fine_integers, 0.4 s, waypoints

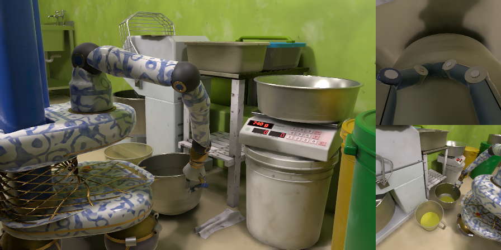R 416 -110 151, 11 38 -92, -73 66 19, 3, tips 0 -13 145, 7 -6 140, -4 4 145. Camera -414 -1027 769, 64 72 -26, 75 -66 1
41635,-11016,15104,-11083,26219,4629,301,0,-1349,14456,725,-637,14002,-371,390,14484

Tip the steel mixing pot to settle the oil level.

39573,-11331,19004,-12153,25901,4827,1151,0,447,13373,-1117,-638,12888,1853,-1517,12397
